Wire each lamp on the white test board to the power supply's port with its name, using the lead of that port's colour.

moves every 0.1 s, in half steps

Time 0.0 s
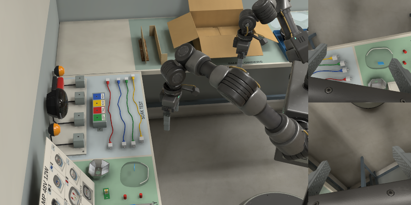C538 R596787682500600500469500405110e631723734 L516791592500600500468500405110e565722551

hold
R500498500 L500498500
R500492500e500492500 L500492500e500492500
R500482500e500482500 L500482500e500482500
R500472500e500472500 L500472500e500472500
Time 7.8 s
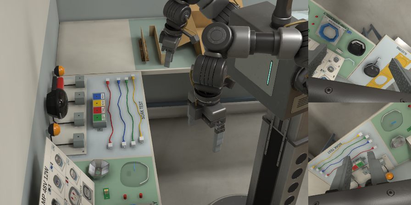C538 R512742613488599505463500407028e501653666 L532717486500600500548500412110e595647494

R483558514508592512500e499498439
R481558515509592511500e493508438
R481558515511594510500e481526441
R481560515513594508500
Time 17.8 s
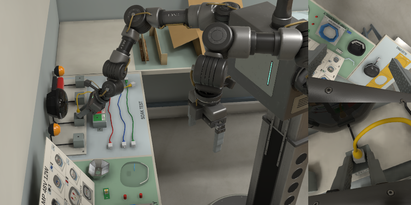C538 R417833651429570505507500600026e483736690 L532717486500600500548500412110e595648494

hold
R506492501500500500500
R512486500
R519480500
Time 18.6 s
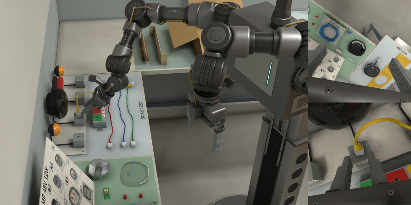C538 R425825650430571505507500600028e484732695 L532717486500600500548500412110e595647494

R603476500e511490528
R614488514500498496500e518494536
R609498546501490483500e533482574
R592504583500482467500e562468615
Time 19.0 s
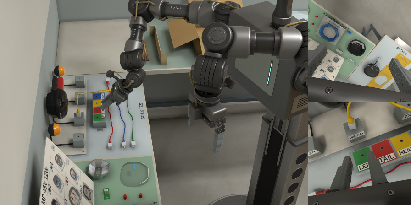C538 R445822653432574503504500600028e488729704 L532717486500600500548500412110e595647494

R573508612502472448500
R559508624505464437500
R550510632509458430500
R545508633514458426500
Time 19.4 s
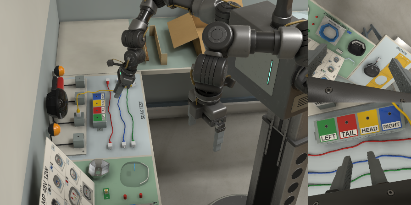C538 R458823676465593495482498598028e503722726 L532716486500600500548500412110e595647494

R540508636520458425500
R536508636526458426500
R533510639529460431500
R530512635531462437500
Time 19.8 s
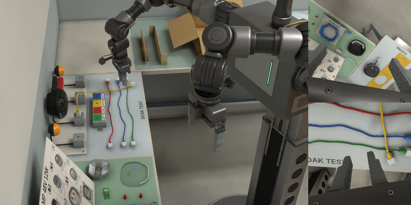C538 R464825699507600504457499590028e500721722 L532717486500600500548500412110e595647494

R526520617527470454500
R520530590519480471500
R516538558512490485500
R513540535
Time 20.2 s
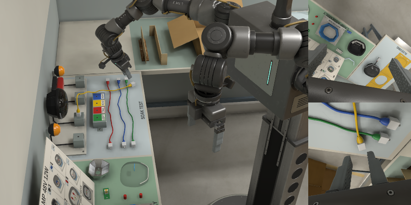C538 R469831720532592523442500581028e492726712 L532717486500600500548500412110e595647494

R509534518
R505526508
R503514501
hold
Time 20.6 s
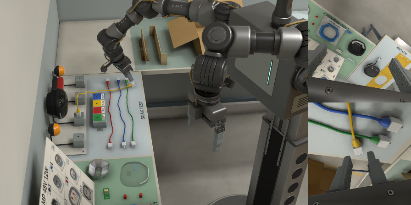C538 R471836723533591524441500581028e492729710 L532717486500600500548500412110e595647494

R500500500
hold
hold
hold
R506516501
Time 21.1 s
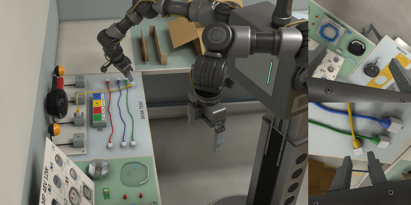C538 R471836723532592524441500581028e492730710 L532717486500600500548500412110e595647494

R510532501e502530499
R512540504e504540500
R512538507500502500500
R512530507
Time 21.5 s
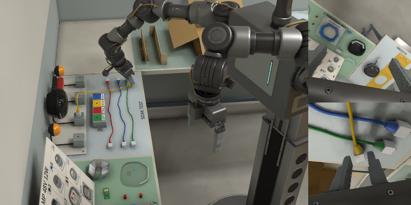C538 R473843724533591524442500581028e493735710 L532717486500600500548500412110e595647494

R509524503500500500472
R506512501
R501506502
hold
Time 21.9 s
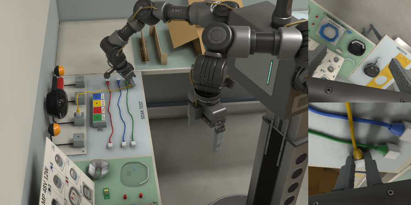C538 R474846724533591524442500581017e493737709 L532717486500600500548500412110e595647494

R500500500
hold
hold
hold
hold
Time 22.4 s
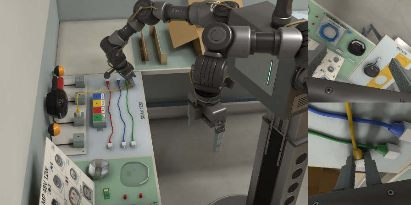C538 R474846724533591524442500581017e493737709 L532717486500600500548500412110e595647494

R500486500
R500468500
R498444497496500505500
R496428491492502510500
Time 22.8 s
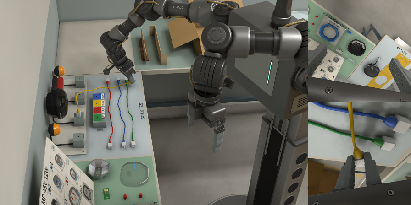C538 R473839724531592523441500581017e494733713 L532717486500600500548500412110e595647494

R485418474478504529500
R472422454463504550500
R460440435453504567500
R454462422450504573500
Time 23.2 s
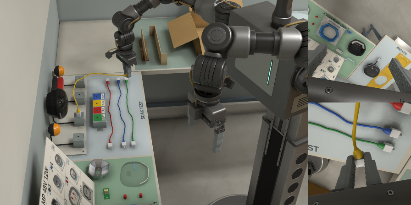C538 R469826716504600503443500582017e512722734 L532717486500600500548500412110e595647494

R448480417451506575500
R448488417451506572500
R451496424457504566500e549506523
R455498438462504558500
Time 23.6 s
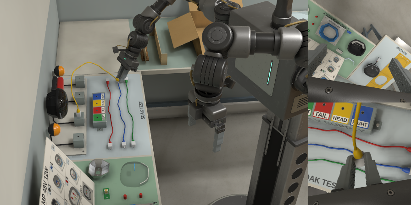C538 R458824699455585472447499585017e527721744 L532717486500600500548500412110e595647494

R456500447465504556500
R453504449467504555500
R446510447468504554500
R442516444472502549500e416582428
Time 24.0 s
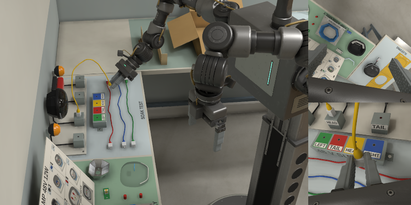C538 R448824689429556458449500586017e518727738 L532716486500600500548500412110e595648494

R440522444479500537500e439590435
R442526452488502522500e462578448
R452522462
R462518475
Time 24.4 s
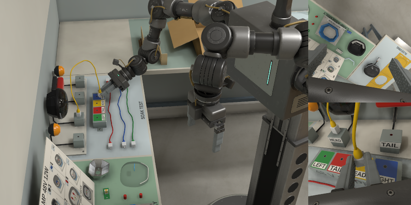C538 R437828680421542455450500587017e509741728 L532717486500600500548500412110e595647494

R472514482500500500500
R479510485
hold
hold
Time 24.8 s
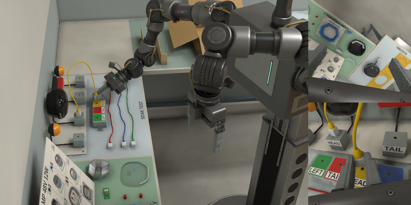C538 R434830678421542455450500587017e507743724 L532717486500600500548500412110e595647494

R500500500
hold
R500500500
hold
hold
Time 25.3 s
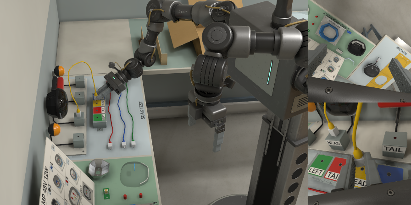C538 R433830678421543455450500587017e507743724 L532717486500600500548500412110e595647494

R502502499
R502508499
R503518498
R501528497
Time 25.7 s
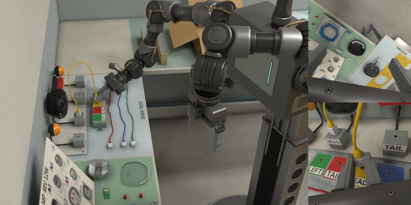C538 R434832678422543455450500587017e507745723 L532717486500600500548500412110e595647494

R499532498
R499534498
R500536500
R500538500
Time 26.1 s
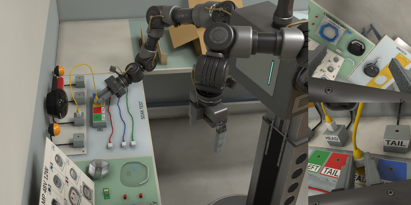C538 R434835678420540455450499587017e506750720 L533716486500600500548500412110e595647493

R500538500
R500536500
R500538500
hold
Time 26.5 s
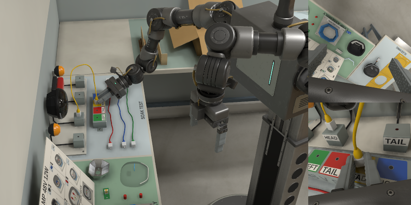C538 R434836678420539455451500587017e506752720 L533716485500600500548500412110e595647493

R500538500505498492500
hold
hold
R500522500
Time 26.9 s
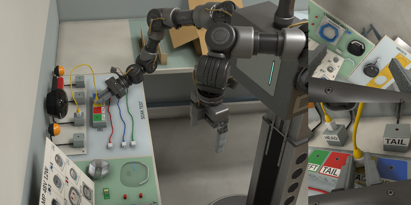C538 R434836678420538454451500587017e506752719 L533716485500600500548500412110e595647493

R500508500506498491511
R500506500505498492500
hold
hold
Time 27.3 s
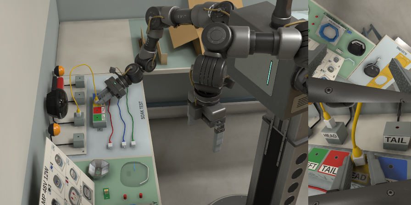C538 R434837678421541454450500587028e506750721 L532717486500600500548500412110e595647494

R502498499
R510492505
R523484514
R536476522
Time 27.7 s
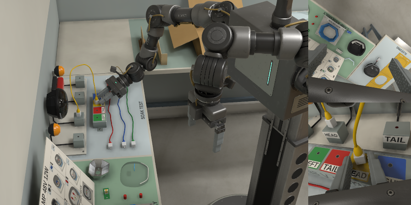C538 R436835679422542455450500587028e507748723 L532717486500600500548500412110e595647494

R543472529502498496500
R537476545514486481500
R524480559527472464500
R513486561536462453500
